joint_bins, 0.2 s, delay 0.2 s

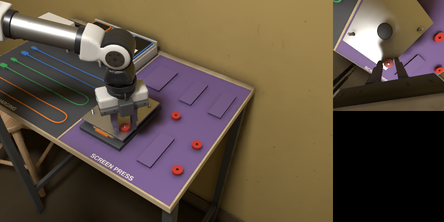R joints -58 106 95 123 80 77 -113, 644 -24 902, 1 1 -100, 76 -65 0, 33. Torso joints 622. Base. Camera 217 -361 1471, 64 33 -69, 48 -88 3

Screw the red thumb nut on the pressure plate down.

129 134 132 128 124 123 63 42 128 128 128 128
